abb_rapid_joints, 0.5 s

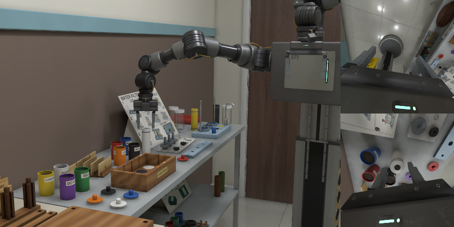R joints 105 20 118 74 61 22 -46, 482 -632 143, 0 0 -100, -63 78 0, 56. L joints 142 10 -116 105 -60 45 -160, 452 82 407, 0 0 -100, 26 -97 0, 110. Torso joints 805. Base. Camera 1966 547 528, -81 -57 -17, -57 82 0
T_ROB_R: MoveAbsJ [104.9,20.5,118.0,74.2,61.0,22.1,-45.8], vmax, fine, tool0;
T_ROB_R: g_MoveTo 56.0;
T_ROB_L: MoveAbsJ [142.1,9.7,-116.2,105.1,-60.5,45.3,-159.6], vmax, fine, tool0;
T_ROB_L: g_MoveTo 110.0;
Set_torso [804.7];
Set_base [0.0,0.0,0.0];

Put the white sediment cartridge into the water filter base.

T_ROB_R: MoveAbsJ [102.0,21.0,119.6,73.2,60.0,20.1,-45.5], vmax, fine, tool0;
